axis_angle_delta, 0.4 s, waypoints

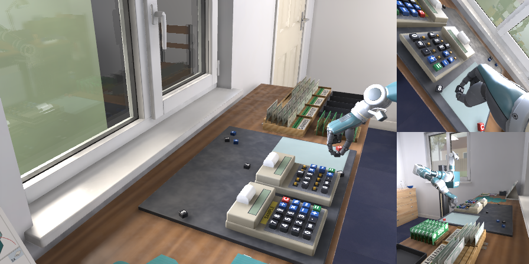R 325 -496 835, -1 0 -100, 93 36 -1, 7, tips 15 31 124, 16 61 125, 7 45 63, -10 42 56, -22 42 51. Base. Camera 224 684 1413, 43 -80 -42, -88 -47 -1

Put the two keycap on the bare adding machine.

position: 0.8 5.0 0.6; rotation: 0.01 -0.02 -1.00 30.3; gripper: 0.0; thumb: 0.1 1.3 -0.4; index: 0.2 -1.3 -0.4; middle: 0.0 0.0 0.0; ring: 0.0 0.0 0.0; little: 0.0 0.0 0.0
base: 0.0 0.0 0.0
